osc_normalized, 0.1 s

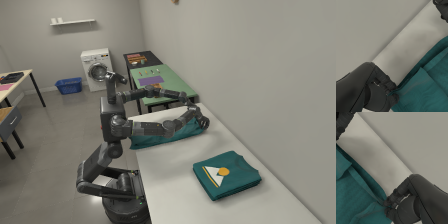R 712 -109 843, -5 -2 -100, 98 21 -5, 0, tips 14 33 124, 24 45 124, 5 47 126, -13 47 122, -28 49 109. L 717 98 845, -5 1 -100, -98 21 5, 0, tips 15 -36 124, 21 -50 126, 4 -48 125, -13 -47 122, -28 -49 110. Base. Camera 78 -1378 1817, 23 84 -50, 95 -30 -7

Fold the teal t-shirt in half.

[-0.006, -0.001, 0.017, 0.000, 0.000, 0.000, 1.00, 0.000, 0.000, 0.000, 0.000, 0.000, 0.000, 0.000, 0.000, 0.000, 0.000, 0.000, 0.000, 0.000, 0.000, 0.000, -0.010, 0.000, 0.014, 0.000, 0.000, 0.000, 1.00, 0.000, 0.000, 0.000, 0.000, 0.000, 0.000, 0.000, 0.000, 0.000, 0.000, 0.000, 0.000, 0.000, 0.000, 0.000, 0.000, 0.000, 0.000]
